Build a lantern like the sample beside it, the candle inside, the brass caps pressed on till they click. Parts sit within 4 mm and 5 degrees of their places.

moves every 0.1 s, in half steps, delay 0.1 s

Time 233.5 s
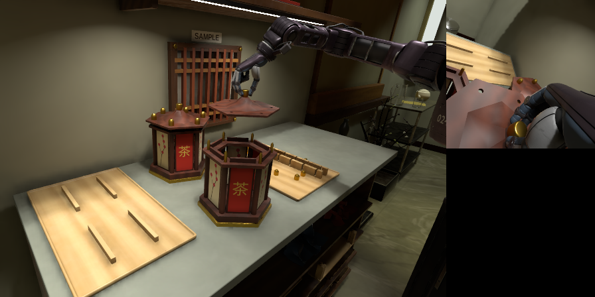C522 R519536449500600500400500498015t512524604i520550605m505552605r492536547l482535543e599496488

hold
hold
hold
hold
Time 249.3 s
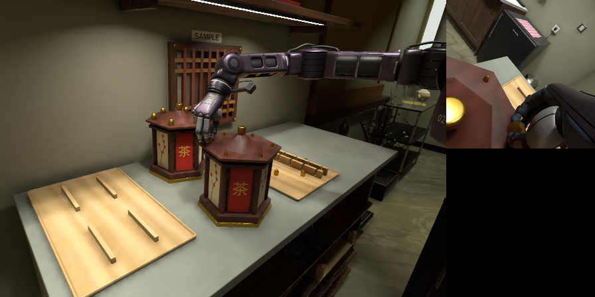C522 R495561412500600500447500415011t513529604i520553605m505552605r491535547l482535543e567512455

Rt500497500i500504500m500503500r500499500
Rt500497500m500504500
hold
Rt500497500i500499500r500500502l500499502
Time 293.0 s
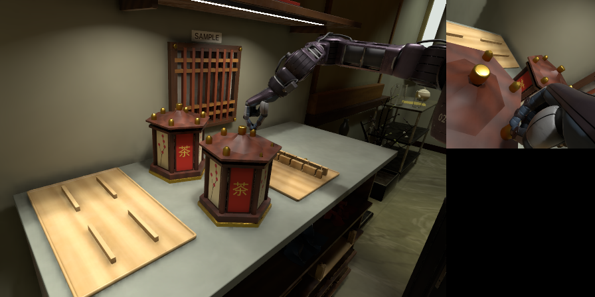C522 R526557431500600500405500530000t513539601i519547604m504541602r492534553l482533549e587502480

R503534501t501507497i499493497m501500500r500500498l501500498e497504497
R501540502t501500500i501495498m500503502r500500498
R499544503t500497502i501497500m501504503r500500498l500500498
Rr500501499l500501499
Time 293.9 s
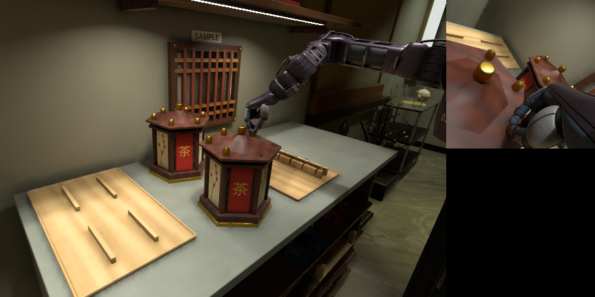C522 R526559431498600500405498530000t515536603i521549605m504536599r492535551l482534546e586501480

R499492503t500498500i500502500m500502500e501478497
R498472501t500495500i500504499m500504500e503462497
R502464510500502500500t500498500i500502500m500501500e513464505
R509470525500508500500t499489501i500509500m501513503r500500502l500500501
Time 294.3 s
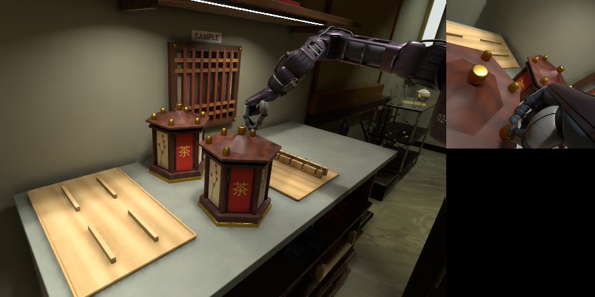C522 R526555432500600500405500530000t515534602i521551605m504539599r492535550l482534545e587497479

R513488549500514500500t498486501i500509500m501518505l501499502
R510508572500520500500t498487502m501518505l501499502
R511526589500526500500t499492501i499504500m500511503r500500502l500499502
R510538596502530499500t499496501m500505502
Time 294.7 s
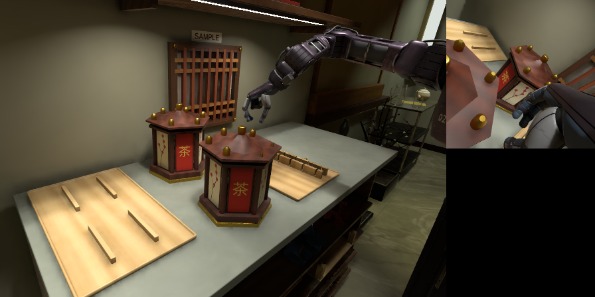C522 R528554444500600499409501541025t513521604i521560605m505557604r492535552l483533547e593497484

R510546596502532499500m500503501r500500502l500500502e537520525
R509548594502532499500e533518520
R510548596500532500500e532520519
R510550596500534500500r500499501l500500501
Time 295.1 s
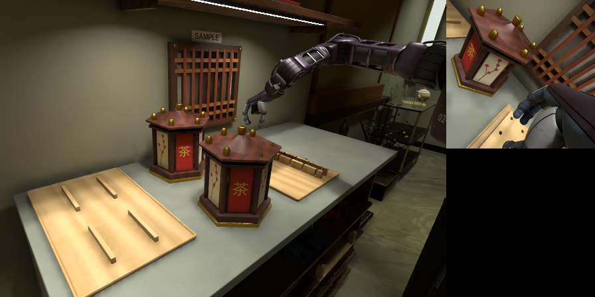C522 R530564465501600499421501561031t513518605i520561605m505561605r492534554l482532549e601501490

R508550597502532499500
R507550595502532499500
R509550594500532500500
R509550594500532500500
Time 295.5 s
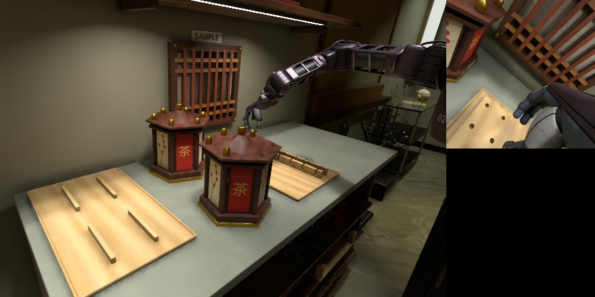C522 R532575486501600499438502578031t512518605i520561605m505561605r492534555l482532550e605506492

R509550594500532500500e495512498
R507550595503532501500e483510492
R507550595503532501500
R508550593500530500500
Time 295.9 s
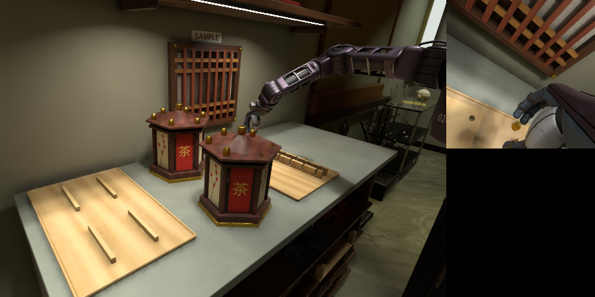C522 R534586507501600498458502591031t512518605i520561605m505561605r492534555l482532550e604509491

R506546583500528500500e475538483
R506542567502524499500
R505536546502516499500
R502528523501508502500
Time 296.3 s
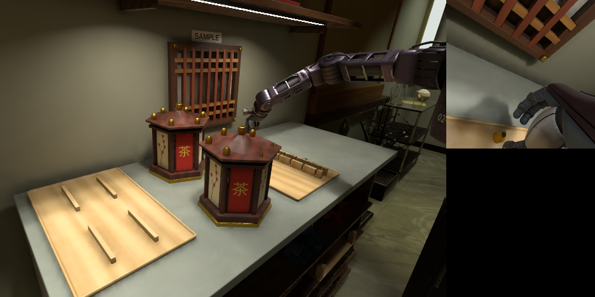C522 R535596524502600498476503597031t512518605i520561605m505561605r492534555l482532550e598516488

R501520508
hold
hold
hold
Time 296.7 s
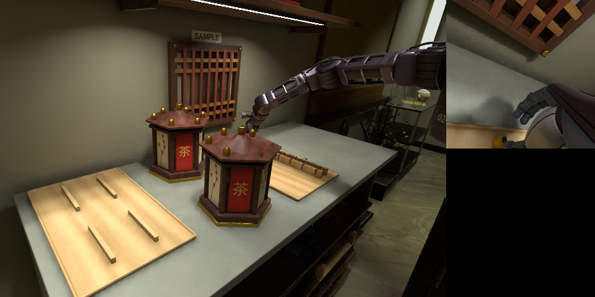C522 R535600527501600498478502598031t512518605i520561605m505561605r492534555l482532550e596520486

R503504492503500501500
R506512489t500502500
R506524489503500501500t500506499i500498500m500497499
R503532492503500501500t500506500i500496500m500495500
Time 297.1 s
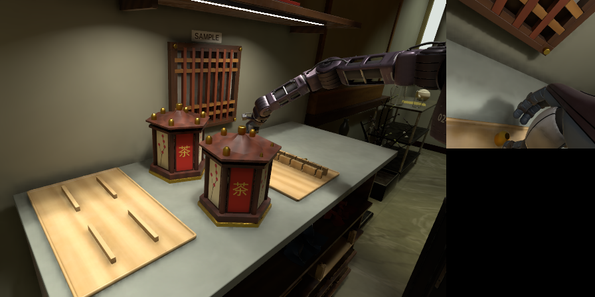C522 R536602525500600499478501598030t513519605i520561605m505561605r492534555l482532550e596520486

R502530495t500505500i500496500
R500522496t500504500i500496500m500496500
R501510497t500504500i500496500m500495500
Rt500505500i500496500m500495500
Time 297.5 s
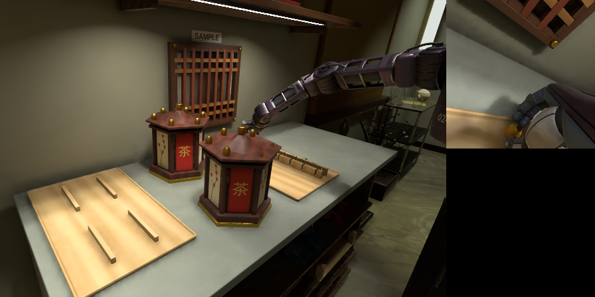C522 R536607525500600500478500598019t513525605i520556605m505556605r492534555l482532550e594524484

R503504497i500495500m500495500
Rt500501500i500495500m500499500
Rt500500499i500494500
Ri500493500
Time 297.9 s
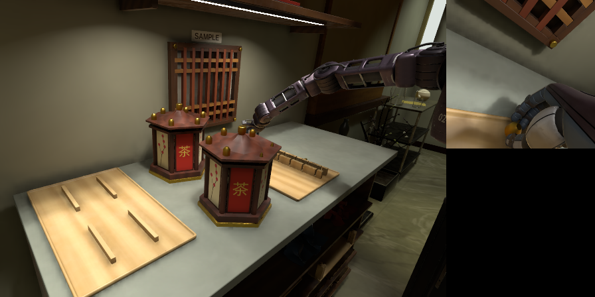C522 R536607525500600501478499598015t513527605i520555606m505553606r492534555l482532550e594524484

Ri500492499
Ri499490499
R499504494t500499500i499492499
R499492492t500505499i498494498m500497499
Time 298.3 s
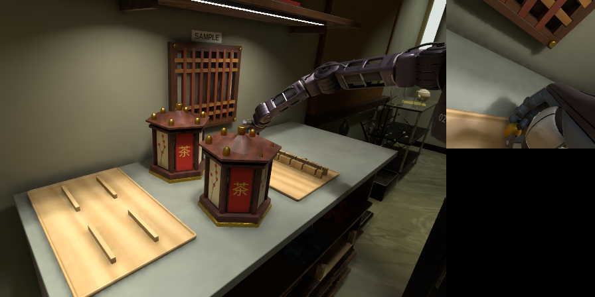C522 R536607525500600501479499598014t513526604i521551607m505552605r492534555l482532550e594524484

R498476490t501511497i498493497m500495498r500500498l500501498
R496452482500494500500t502513496l501500498
R495438465500488500500t502510497i499496498m500498499r500500497l501500498
R494434441500482500500t502509498i499495498l501500498e528454523
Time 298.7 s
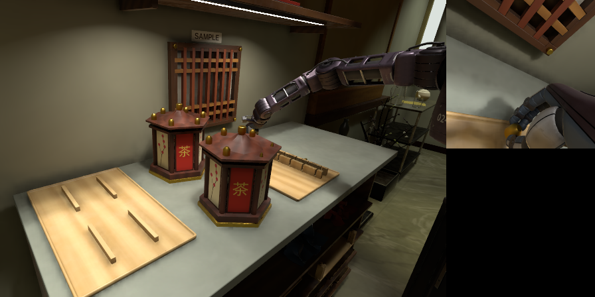C522 R535601523500600501475500597012t512526604i520550606m506551605r492534554l482533548e596521486

R490434423500476500500t502509498i499494498m499496499r500500498
R490438413499472498500t502510497i499493498m499495498r500500498l500500498
R492440407499470498500t501512497i498492498r500500498l500500498
R493442405500470500500t501512496r500500498
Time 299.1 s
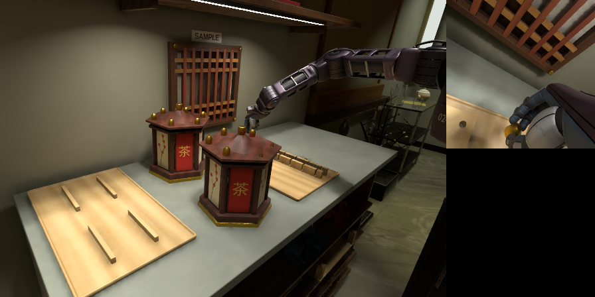C522 R532587507500600501458499591011t513527604i521550606m505551605r492533551l483533546e602512490

R492444403498470501500r500500498l500500498
R492446403497470499500l500501498
R491446406499470498500
R490446404500470500500r499501499
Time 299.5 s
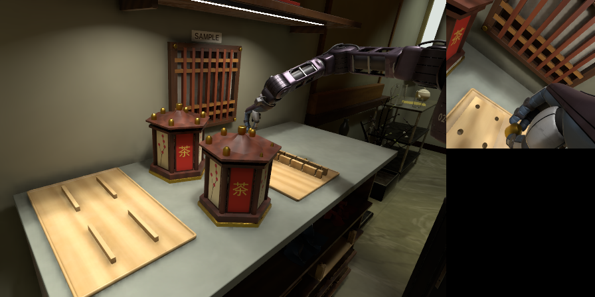C522 R531575487500600500439500580011t512527604i520550606m505551605r492533549l482533544e605509492

R492444403500470500500
R495446404500472500500e479468487
R492446403499472498500
R492446403499470498500r500501499l500501499
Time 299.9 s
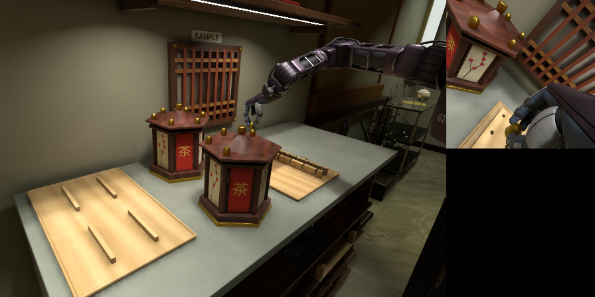C522 R529564466499600501424499565011t512527604i520550606m505551605r491534548l482534543e601504490

R494446402500470500500e468466477
R494448402500472500500e466454473
R496450401498472501500e462450464
R499458398500474500500e461454460
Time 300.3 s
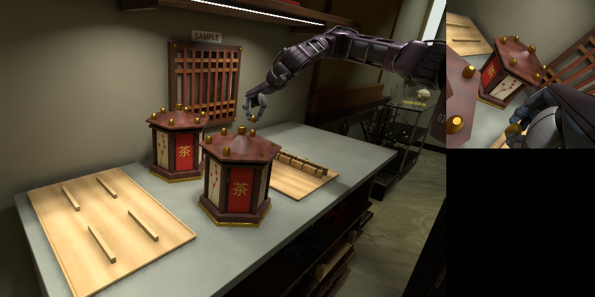C522 R527553446500600501412499547011t512527604i520550606m505551605r492535547l482535543e594496485

R504466395499476498500e459452452
R508480394499480498500e456454445
R512490392500482500500e454464440
R511498397500486500500e457460432
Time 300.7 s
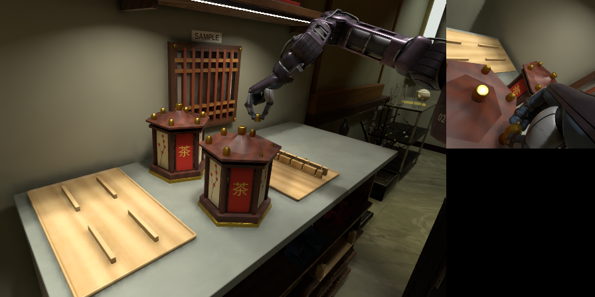C522 R527547424500600501405500531011t512527604i520550606m505551605r492535547l482535543e585486474

R510502408498490501500e462470434
R508500433498494501500
R505500456
R502500479500498500500
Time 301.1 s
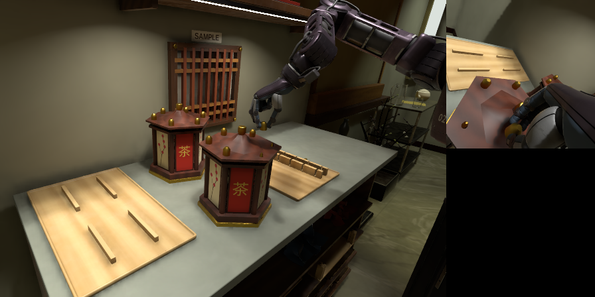C522 R529547407500600501403500525011t512527604i520550606m505551605r492535547l482535543e576480461

hold
hold
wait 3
R504500498
hold
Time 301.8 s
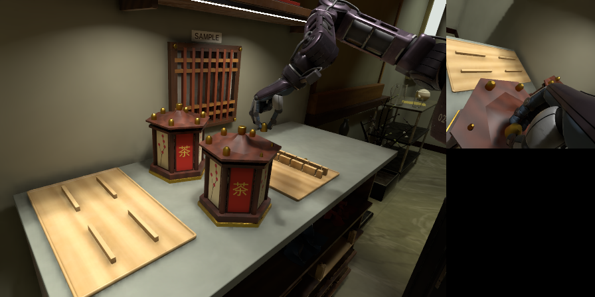C522 R529547405500600501403500524011t512527604i520550606m505551605r492535547l482535543e575480459

hold
Rt500511496r500501499
hold
B500500499
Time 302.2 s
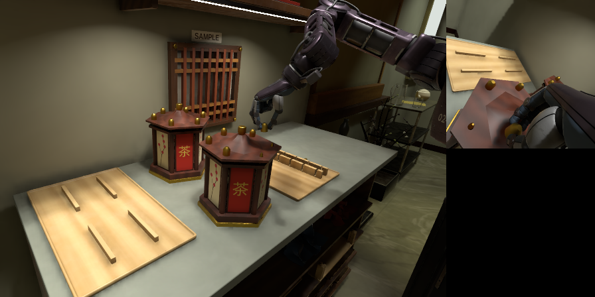C522 R529547405500600501403500524011t512527604i520550606m505551605r492535547l482535542e575480459

B499501490
B497501474
B495502457
B494503445
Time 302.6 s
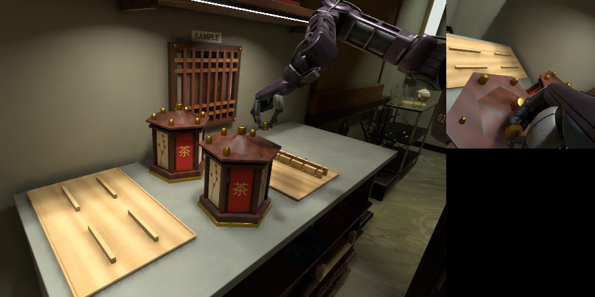C522 R531548411500600501404500529011t511527604i520550606m505551605r492536547l482535542e578480462

R504498500 B494504438
B494504437
B494504442
B495503454
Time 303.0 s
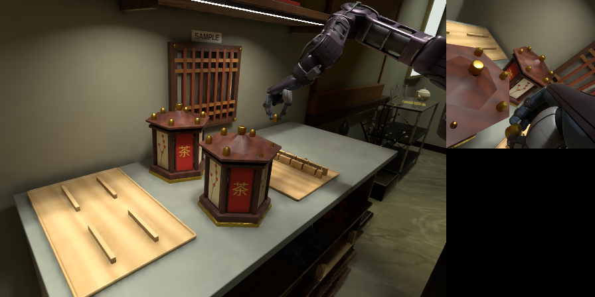C522 R542547432500600501411500546011t511527604i520550606m505551605r492536547l482535542e597480473

B497502469
hold
hold
Rt502512497i499493498
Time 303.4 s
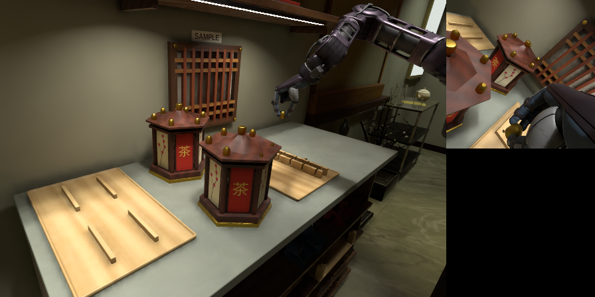C522 R547547440500600501415500553011t511527604i520550606m505551605r492536547l482535542e607480477

hold
hold
hold
hold
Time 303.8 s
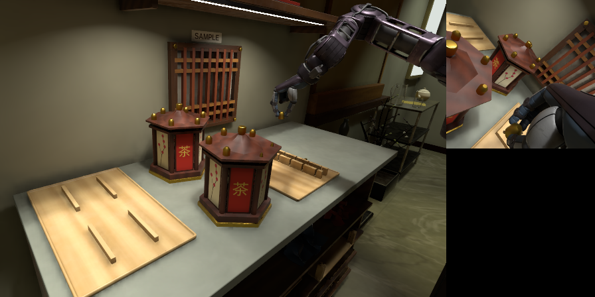C522 R547547439500600501415500553011t512527604i521550606m505551605r492536547l482535542e607480477

hold
R495500486e491488487
R489502470e478480469
R480502448e463482452
R472504429e451494442
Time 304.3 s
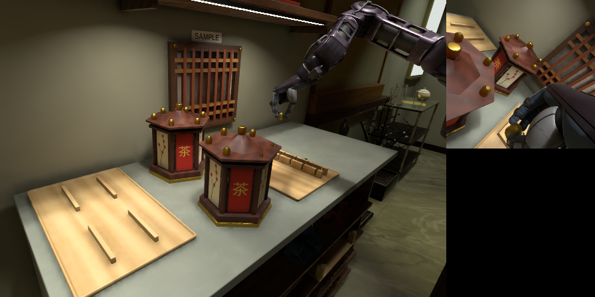C522 R546548437500600500415500553011t512527604i521550606m505551605r492536547l482535542e605478474

R464506414e445490426
R460506407e445488410
R459506405e450496411
R462508406500502503500e454512415
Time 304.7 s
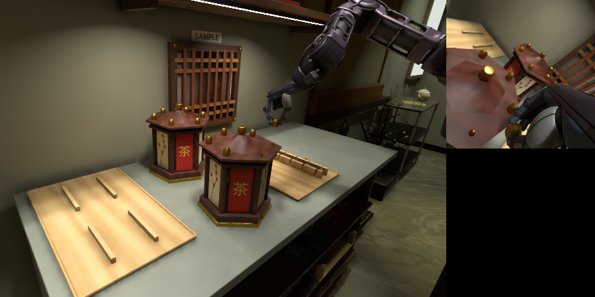C522 R538549420500600501415500553011t512527604i521550606m505551605r492536547l482535542e593476458

R464510409t503511496i498493497e458520420
R466512413e464524423
R472514429
R480516448e480532459
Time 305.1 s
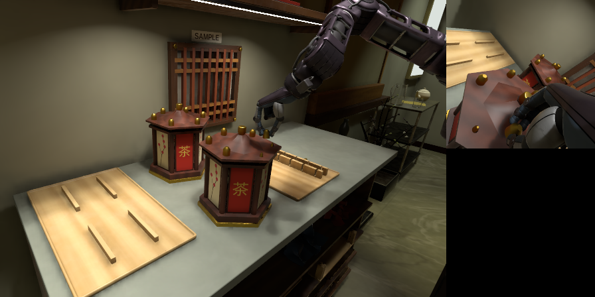C522 R529552401500600501416499554011t512527604i520550606m505551605r492536547l482535542e584479440

R490520474e485534484
R498520491e492528499
R501512499
hold
